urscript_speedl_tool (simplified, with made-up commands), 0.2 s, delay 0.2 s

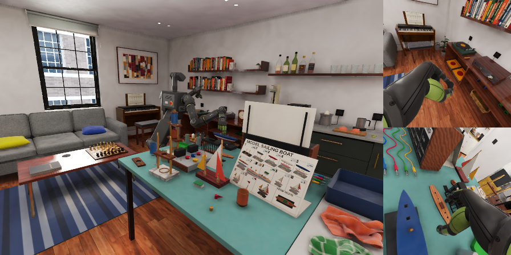R 309 457 1662, -1 100 -2, -6 -2 -100, 67, tips 15 6 125, 24 88 125, 6 88 125, -10 40 66, -21 39 59. L 148 238 2804, 56 71 43, 59 2 -81, 3, tips 15 -33 124, 16 -58 125, 6 -45 63, -10 -43 56, -22 -42 51. Base. Camera 1404, 1 24 97, 100 -3 0

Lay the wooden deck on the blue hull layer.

right: speedl(in_tool([-0.015, 0.107, 0.099, 0.01, 0.01, 0.72]), a=5)
right: rq_move(78)
right: set_thumb([0.000, 0.000, 0.000])
right: set_index([0.000, 0.000, 0.000])
right: set_middle([0.000, 0.000, 0.000])
right: set_ring([0.000, 0.000, 0.000])
right: set_little([0.000, 0.000, 0.000])
left: speedl(in_tool([0.000, 0.000, 0.000, 0.00, 0.00, 0.00]), a=5)
left: rq_move(255)
left: set_thumb([0.000, 0.000, 0.000])
left: set_index([0.000, 0.000, 0.000])
left: set_middle([0.000, 0.000, 0.000])
left: set_ring([0.000, 0.000, 0.000])
left: set_little([0.000, 0.000, 0.000])
set_base([0.000, 0.000, 0.00])
